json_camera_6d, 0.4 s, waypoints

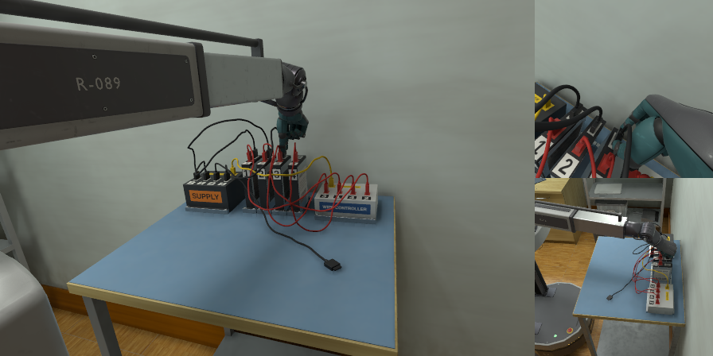R 50 -88 921, -9 92 38, 31 -34 89, 1, tips 16 33 122, 15 65 123, 7 33 71, -8 29 65, -17 31 57. Base. Camera 386, -9 -95 -31
{"arm": {"position": [0.050, -0.088, 0.921], "rotation": [-0.946, -0.197, 0.257, 0.312, -0.340, 0.887], "gripper": 0.001, "thumb": [0.016, 0.033, 0.122], "index": [0.015, 0.065, 0.123], "middle": [0.007, 0.033, 0.071], "ring": [-0.008, 0.029, 0.065], "little": [-0.017, 0.031, 0.057]}, "base": [0.000, 0.000, 0.000]}

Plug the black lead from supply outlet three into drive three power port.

{"arm": {"position": [0.051, -0.072, 0.925], "rotation": [-0.949, -0.195, 0.249, 0.303, -0.344, 0.889], "gripper": 0.000, "thumb": [0.023, 0.082, 0.087], "index": [0.027, 0.014, 0.092], "middle": [0.007, 0.033, 0.071], "ring": [-0.008, 0.029, 0.063], "little": [-0.016, 0.031, 0.058]}, "base": [0.000, 0.000, 0.000]}
